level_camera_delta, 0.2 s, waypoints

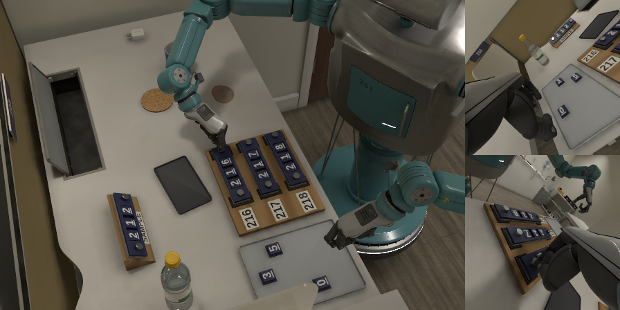R -37 1172 950, 13 98 -12, 74 -18 -65, 0, tips 21 44 80, 18 47 124, 6 44 75. L 257 1068 593, 0 100 0, 95 0 33, 22, tips 16 -21 107, 16 -73 108, 7 -44 74. Base. Camera 1228, 0 79 62, 100 0 0

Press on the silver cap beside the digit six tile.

R492515501501500500500t500500500i499502501m500500500 L499501499500500499500t500500500i500501500m500500499 B500500500
